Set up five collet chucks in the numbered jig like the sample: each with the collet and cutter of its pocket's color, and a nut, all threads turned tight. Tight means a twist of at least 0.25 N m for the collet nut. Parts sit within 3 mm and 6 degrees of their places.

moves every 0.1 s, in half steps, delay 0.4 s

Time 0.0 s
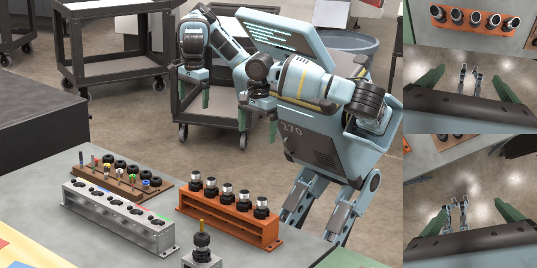C523 R493695772499600499432500573110e498638849 L540689686499600500432500574110e613651663

hold
R500496500 L500496500e496504497
R500486500e506482501 L500484500e491510492
R500472500e510466502 L500472500e488508490
R502460500500500502500e512454502 L502460500e487496494
R502450500e514448502 L502450502498500502500e488486498
R502444502e514448502 L500442502e489478502
R500448502e512450502 L500448502e491474505
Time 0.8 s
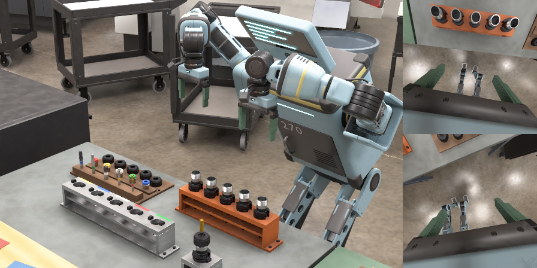C523 R493693772499600499432500573110e499637849 L540686686499600500432500574110e612652663

R500456500498500500500e510452502 L500456500e495470505
R500458500e510452502 L502458500e499468506
R500456500e510450502 L502456500e499466506
R502456500500500502500e510448500 L500456502500500502500e501464508
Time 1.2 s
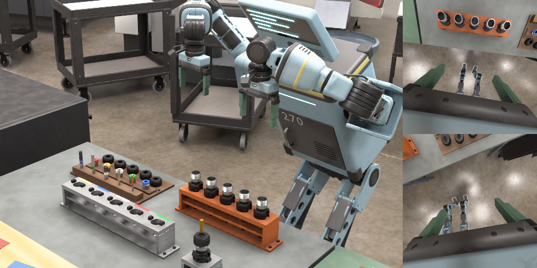C523 R493681772499600499432500573110e502626850 L541675687498600499432500573110e609649662

R502456500e510448500 L500456502e501464508
R500454502e512448500 L502454500e502462513
R500458502e512450500 L502458500e502462513
R500464500e510452500 L500464500e504464513
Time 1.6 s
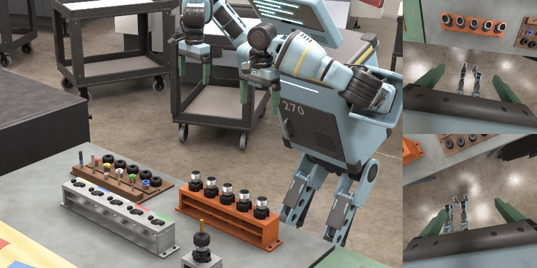C523 R493672772499600498432500573110e504616850 L541665687498600499432500573110e609643664

R500464500e511452498 L500464500e503464517
R500462500e513450496 L498464500e503464519
R498470500e511452494 L498470498e502468523
R496484497502500498500e508460489 L496486497500500498500e504476523
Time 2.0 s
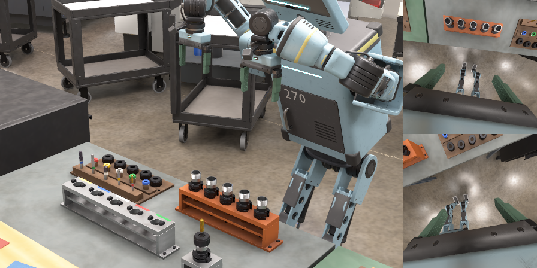C523 R494662773498600498432500573110e507604850 L541656687498600499432499574110e609634666

R497498495503500496500 L495502495503500496500e500494514
R496508497 L497512495e495508503
hold
hold
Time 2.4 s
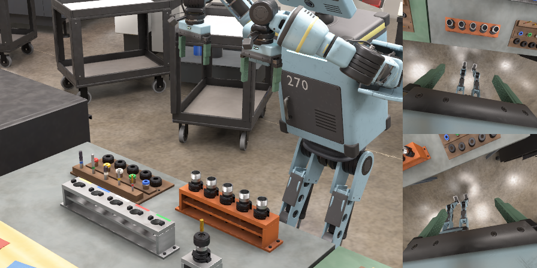C523 R493655773498600498432500573110e509594849 L541648687498600499432499574110e610627670

hold
L502496502
B504501501
B513503503
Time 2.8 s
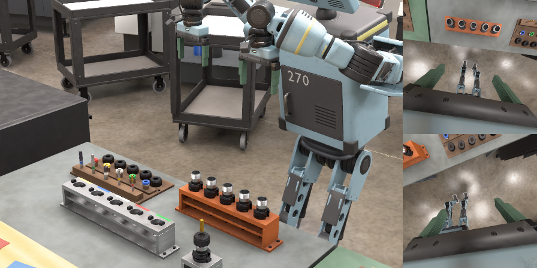C523 R492656772500600500432500573110e509592847 L540650686500600500432500573110e610627672

B525507505
B536510508
B546512510
B554514512
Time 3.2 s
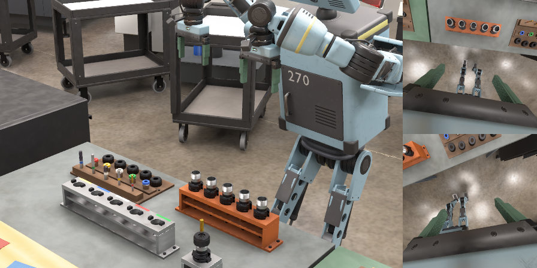C523 R493656772499600499432500573110e509592847 L540649686499600500432500573110e609627671

B560516513
B563517514
B563517514
B562517514
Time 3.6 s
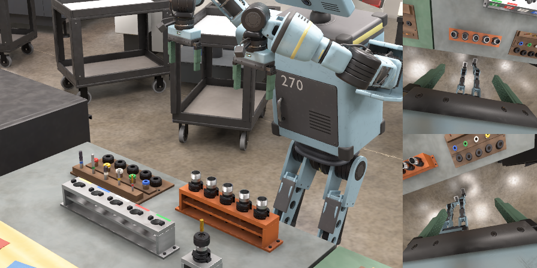C523 R484656754500600499430500571110e500592832 L534650669499600500430500572110e604627659

B558516513
B551514512
B543512510
B534509508
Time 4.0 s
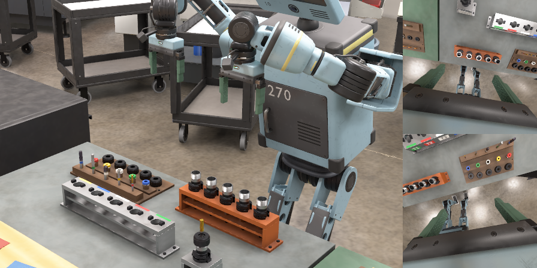C523 R471656724500600499427500568110e484592804 L524650642499600500427500569110e595627635

B523506505
B511503502
R503498507
hold
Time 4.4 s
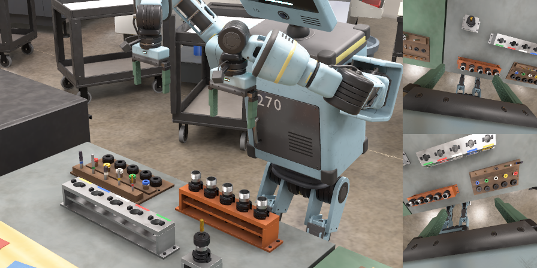C523 R461656700500600500425500566110e471592779 L517650620500600500425499566110e589627614

hold
hold
hold
hold
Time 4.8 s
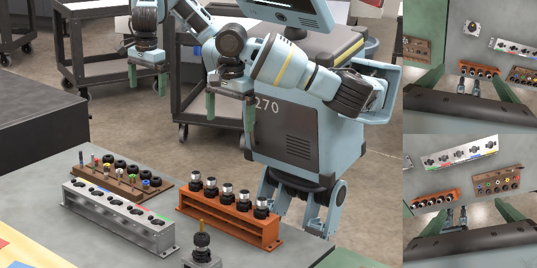C523 R460656696500600500424500565110e468592772 L516650616500600500425500566110e587627609

hold
hold
hold
L514502490e519492493
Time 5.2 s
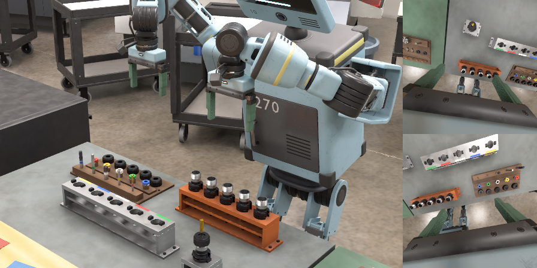C523 R460656696500600500424500565110e468592773 L516650616500600500425500566110e587627609

L532504477e541484487
L553504463e566476483
L571504452e584468484
L583508443e598468487
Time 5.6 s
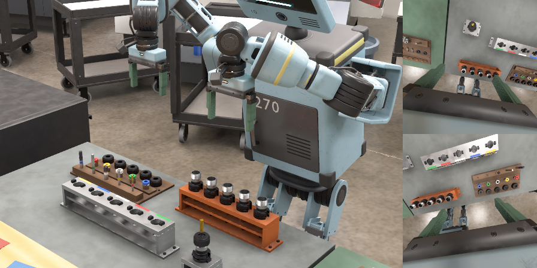C523 R460656696500600499424500565110e468591773 L516650616499600500425500566110e587626609

L587510442e597474491
L588508440e591490492
L588506440
L587506442
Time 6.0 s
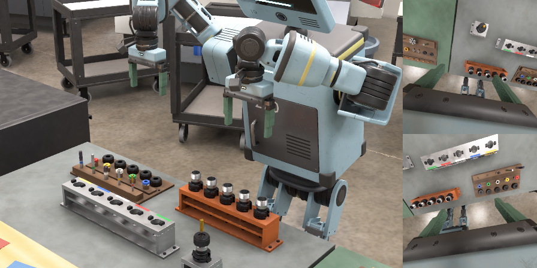C523 R460655696500600499424500565110e468591773 L529651607499600499425500566110e600622606

L588510440
L583508443
L574506450
L556506461e542510503
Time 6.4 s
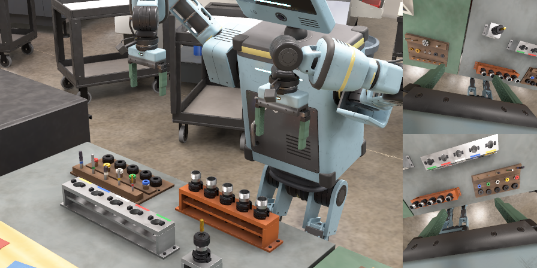C523 R460656696500600499424500565110e468592773 L548652594499600500425499566110e620620604

L537504474e528502505
L519500487
hold
hold
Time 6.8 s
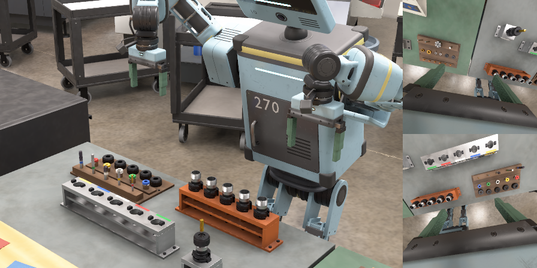C523 R460656696500600499424500565110e468592773 L565654583499600500425499566110e634625603

hold
hold
R500498502
R497498504500502500500
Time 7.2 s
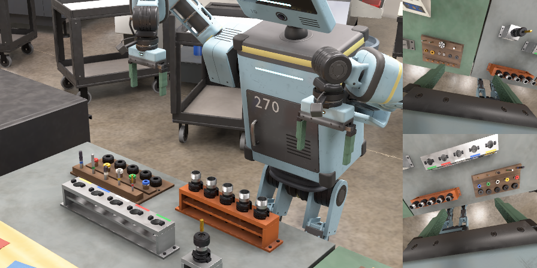C523 R460656696500600499424500565110e468591773 L568655580499600500425500566110e638625603

R493496507
R488494512498504502500
R485492516498506502500
R484490522498508502500e508498522
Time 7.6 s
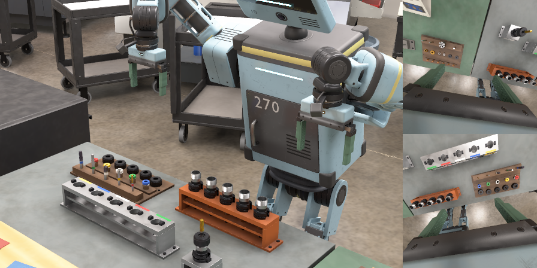C523 R460655696500600499424500565110e468591773 L568655580500600499425500566110e638625603

R481488525498510502500e512496526
R477488528496510501500e509500532
R474486532495512503500e508502536
R473488538495514503500e510504538
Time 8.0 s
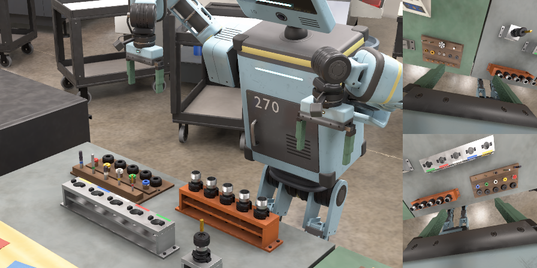C523 R457654699499600498427500568110e468592776 L568655580500600499425500566110e638625603

R474488542496514501500e509508542
R474486544494514499500e510510544
R474486546494514499500e510512546
R473492550494516499500e510516548
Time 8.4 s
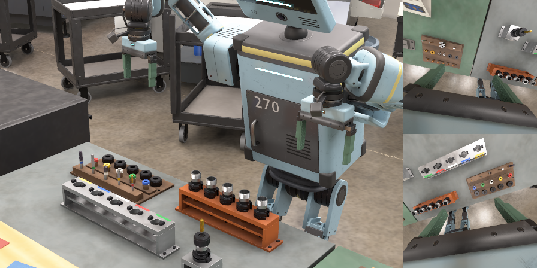C523 R452651706497600495433501574110e470592782 L568654580499600499425500566110e638625603

R475494552492516499500e511518553
R477496553492516499500e511524553
R479498553492516497500e511528553
R481506551491516494500e509532550
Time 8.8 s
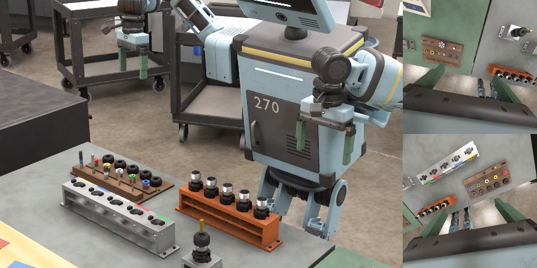C523 R446649715497600491441505581110e472594792 L568655580499600500425500566110e638626603

R485508550491514494500
R487512549491514492500
R490518545489512492500
R491522539490510490500
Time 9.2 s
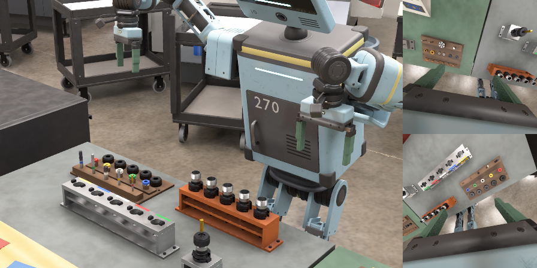C523 R441648727498599485452512587110e474599804 L568655580500600500425500566110e638626603

R496526532490508488500
R497528526490506488500e496554532
R501530518490504490500e493560529
R504532511490502488500e490560523
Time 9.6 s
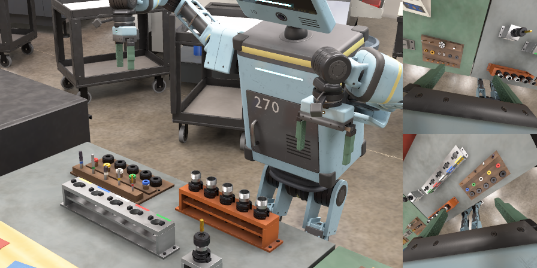C523 R438650736501597477460521589110e475609815 L568655580499600500425500566110e638626603

R508532503490500488500e487558514
R509534494492498488500e482562509 L500502500
R511532486492496488500e478558500
R514530480494494489500e476554496
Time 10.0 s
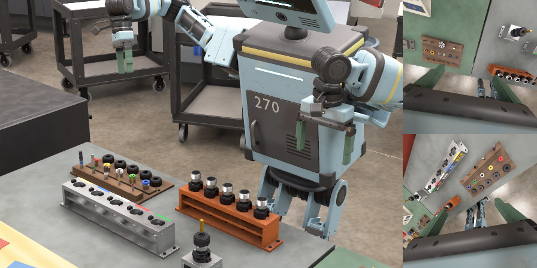C523 R438657742509594468467533589110e474621822 L568654580499600499425500566110e638625603

R516530476494490489500e475550490
R517524471495488493500e473548483
R518522465497488493500e470542476
R521516461497486495500e470536474
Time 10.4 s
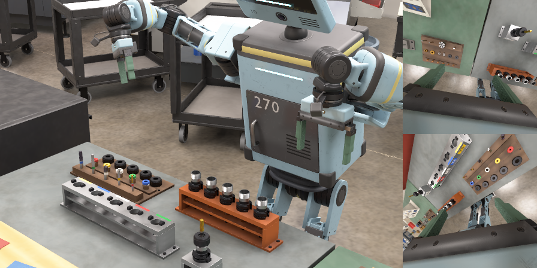C523 R440664741518591462469542585110e471633824 L568654581499600499425500566110e638625603

R521516461499484496500e469530470
R521510459500484498500e469520466
R523508459502484500500
R523502461502482502500
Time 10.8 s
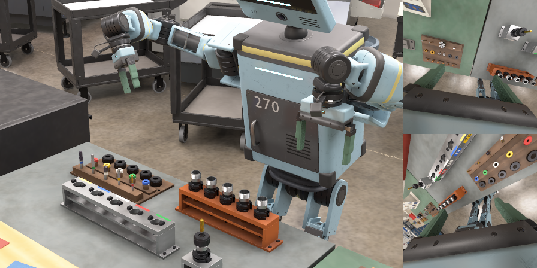C523 R444670734527588461465546581110e465643821 L568655581499600499425500566110e638625603

R523502463504482503500e470508460
R520500465505484505500e472494461
R518494467507486507500e476484461
R520494469506484509500e477480457
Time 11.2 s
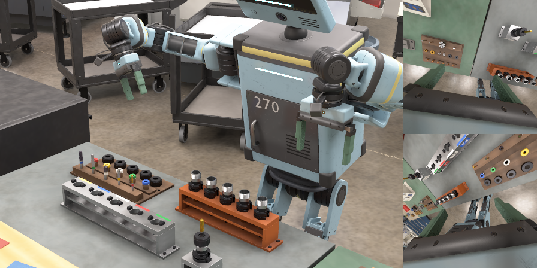C523 R449672725532588465455546576110e459648813 L568655581500600499425500566110e638625603

R517492473506484511500e481478460
R514492478508488512500e484478465
R514490480508490512500e486472463
R511490484508490512500e491470472
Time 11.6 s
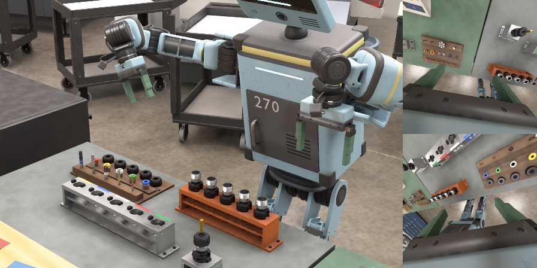C523 R453671718532591473444541572110e453648805 L568655581500600500425500566110e638625603

R509488485510490512500e491470470
R506488489510492514500e494468475
R504488490508492514500e498468479
R503488494508494514500e499470482
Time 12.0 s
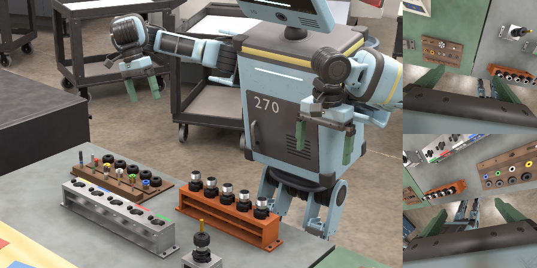C523 R456670713526595481435532569110e449643797 L568655581500600499425500566110e638626603

R501490496508496512500e501466482
R500490498508496512500e502468486
R498488498508498512500e502472486
R498488500506498511500e504474490
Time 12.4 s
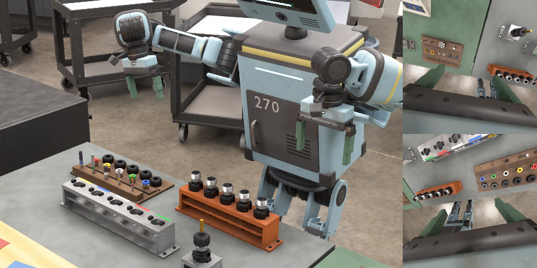C523 R457667711517598489428521566110e448636791 L568655580500600499425500566110e638625603

R498490502506498511500e504478490
R498492502506498509500e503478492
R498490500505500507500e505478497
R498494502503500507500e503486496
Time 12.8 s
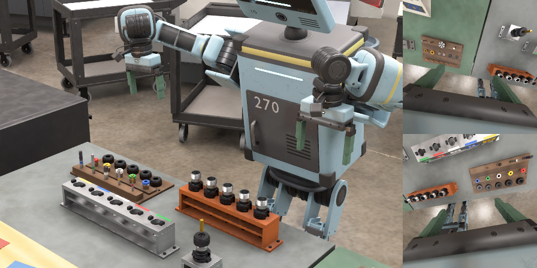C523 R457664710509599495425510566110e449630788 L568654581499600499425500566110e638626603

R498496502503500505500e501492496
R498496502501500504500e503494494
R500496500502500502500e502494498
Re502494500
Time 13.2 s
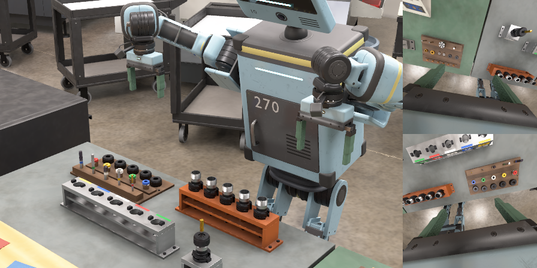C523 R457663711503600499424503565110e450625786 L568655580500600499425500566110e638625603

R500500500
hold
hold
hold
